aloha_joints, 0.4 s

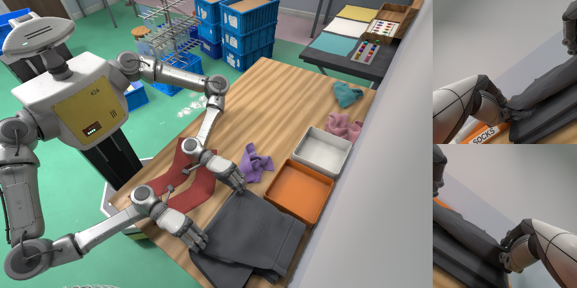R joints 53 43 -73 107 -22 -73 97, 727 -101 870, 71 0 -71, 71 0 71, 2, tips 18 48 131, 27 65 136, 6 67 137, -12 58 132. L joints 57 47 -80 108 -21 -75 103, 725 117 870, 71 1 -70, -70 -1 -71, 0, tips 18 -47 133, 21 -64 137, 7 -61 136, -11 -54 131. Torso joints 603. Base. Camera 927 -198 1601, -42 47 -78, 80 60 -7
[0.997, 0.813, -1.397, 1.892, -0.364, -1.300, 1.799, 0.00, 0.018, -0.047, 0.133, 0.021, -0.064, 0.137, 0.007, -0.061, 0.136, -0.011, -0.054, 0.131, 0.921, 0.746, -1.282, 1.866, -0.386, -1.272, 1.689, 0.02, 0.018, 0.048, 0.131, 0.027, 0.065, 0.136, 0.006, 0.067, 0.137, -0.012, 0.058, 0.132, 0.603, 0.000, 0.000, 0.000]

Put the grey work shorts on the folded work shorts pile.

[0.978, 0.810, -1.403, 1.895, -0.384, -1.307, 1.804, 0.00, 0.021, -0.077, 0.117, 0.021, -0.039, 0.126, 0.006, -0.049, 0.130, -0.011, -0.054, 0.131, 0.910, 0.747, -1.302, 1.872, -0.407, -1.282, 1.708, 0.00, 0.020, 0.072, 0.118, 0.022, 0.044, 0.127, 0.006, 0.053, 0.130, -0.012, 0.059, 0.132, 0.604, 0.000, 0.000, 0.000]
